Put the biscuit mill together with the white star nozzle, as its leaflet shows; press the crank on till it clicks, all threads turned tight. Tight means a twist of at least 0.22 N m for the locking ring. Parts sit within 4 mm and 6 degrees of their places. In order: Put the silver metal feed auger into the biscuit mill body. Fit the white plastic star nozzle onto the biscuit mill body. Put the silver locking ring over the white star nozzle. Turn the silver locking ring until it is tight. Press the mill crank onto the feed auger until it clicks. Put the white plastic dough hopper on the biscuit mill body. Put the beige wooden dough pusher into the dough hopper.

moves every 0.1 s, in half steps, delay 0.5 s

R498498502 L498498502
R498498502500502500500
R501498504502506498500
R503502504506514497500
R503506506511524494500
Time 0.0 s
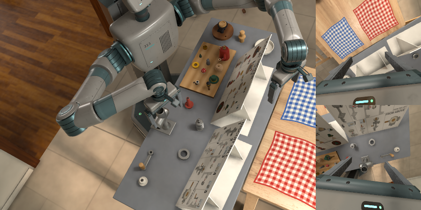C560 R451798398500600500421500438128e370747378 L571801414500600500422500438128e563748499

R505512505515532493500
R507518505519538493500
R509522505521538492500
R511526502523540492460
R513530502525538492460e474532492
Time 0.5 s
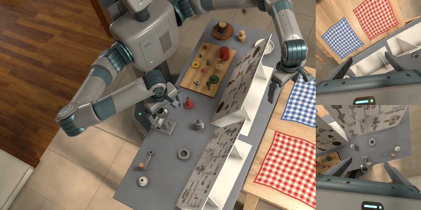C560 R451798398500600501420501440128e370747378 L571801414500600500422500438128e563748498

R513534502527536491460
R515540504529534491475
R516544501531534491500
R519554503533532492500
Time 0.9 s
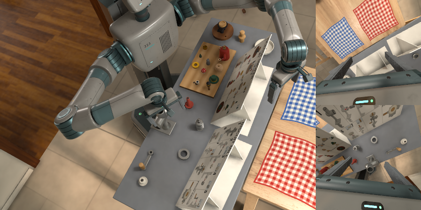C560 R453802399506599512409510460128e366751377 L570801414500600500422500438128e563748498

R520562501535530492500
R521572503535530492500
R523582504535530492500e478564492
R525590506534530494500
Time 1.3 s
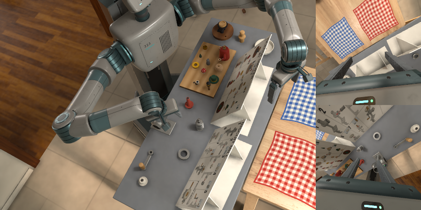C560 R455808398515596525403519484064e361757376 L570801414500600500422500438128e563748498

R527598505534530496500
R529602505535530500500
R529606503535532502500
R530604507535530504500e513562492
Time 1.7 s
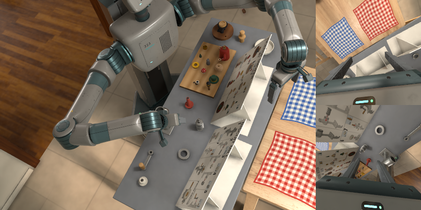C560 R459819398526588541403525508064e357768374 L570801414500600500422500438128e563748498

R530598509535530504500 Le497502494
R531584515535528504500e521560492 Le499502494
R530568519536526506500
R526554524531520505500
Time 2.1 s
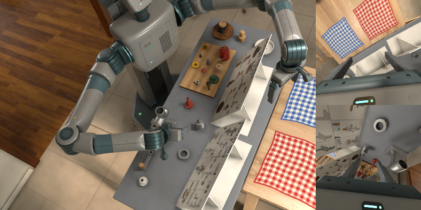C560 R463836399536577553407522530064e354780372 L570801414500600500422500438128e563748498

R523536525523514502500
R518520523 L501498504
R511510518
R506504513
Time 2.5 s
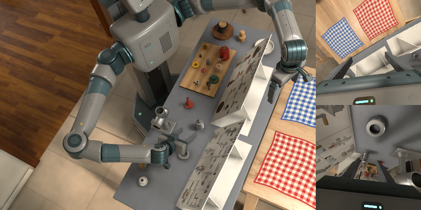C560 R469854400544565562414510550064e357790371 L570801414500600500422500438128e563748498

R503502506500500500500
hold
R500498502
hold
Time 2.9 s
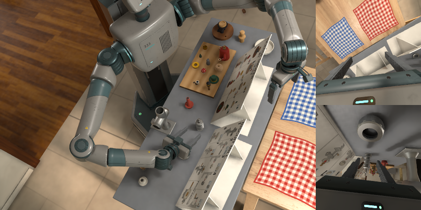C560 R473862403549557567419500559064e359799370 L570802414500600500422500438128e563748498

hold
hold
hold
R501496504
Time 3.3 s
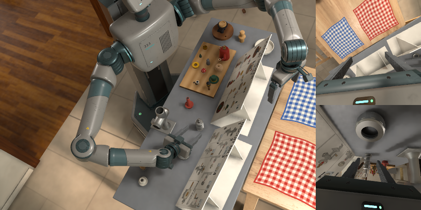C560 R474863405549556567420500560064e360799370 L571801414500600500422500438128e563748499

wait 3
R503502506
R506506511
R514516522
R522524531
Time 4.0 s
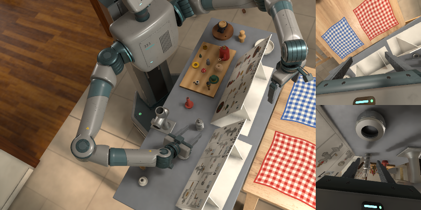C560 R474862405549556567420500559064e360799370 L571801414500600500422500438128e563748499

R527530538
R529530538
R527528536
R521522529
R514516522
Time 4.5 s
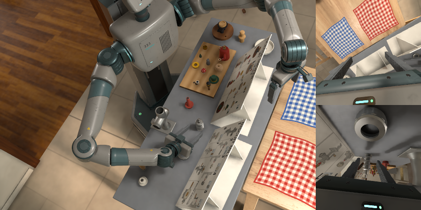C560 R476864407549556567420500559064e361800370 L570801414500600500422500438128e563748499

R509508515
R503504508
hold
hold
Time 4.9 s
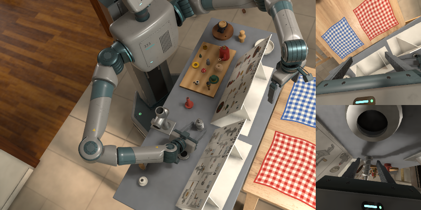C560 R480870414549556567419500559064e366803369 L571801414500600500422500438128e563748499

R500498502500500500460
R500498502500500500460e508498499
R500498502500500500460e508498499
R500498502500500500490e508498499
